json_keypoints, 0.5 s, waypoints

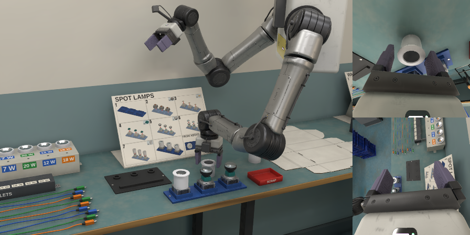R 554 7 493, 63 50 -60, 56 -82 -10, 94. L 338 67 56, 0 0 -100, -96 27 0, 73. Base. Camera 323 1626 746, 9 -95 -31, -100 -10 1
{"right": {"points": [479.4, -52.1, 564.7, 522.7, 54.4, 498.2, 586.3, -39.6, 486.9]}, "left": {"points": [338.5, 67.4, 176.3, 293.4, 79.9, 56.5, 382.6, 54.8, 56.1]}, "base": [0.0, 0.0, 0.000]}

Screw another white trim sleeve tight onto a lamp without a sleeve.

{"right": {"points": [479.5, -52.1, 564.9, 522.9, 54.4, 498.4, 586.5, -39.5, 487.2]}, "left": {"points": [338.5, 68.1, 170.7, 302.1, 78.2, 50.8, 374.0, 57.9, 50.6]}}
